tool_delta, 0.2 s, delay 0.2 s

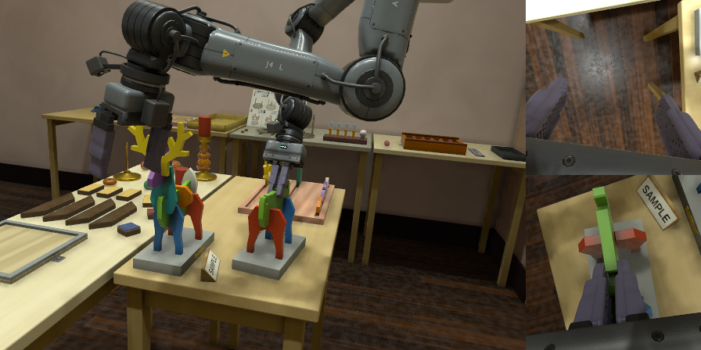R 50 301 1000, -19 85 -49, -93 0 36, 11. L -201 168 652, -22 98 5, 54 8 84, 94. Base. Camera 452, 2 25 97, 100 -6 0

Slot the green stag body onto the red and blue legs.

R493499510500500500489 L500499500 B500500500
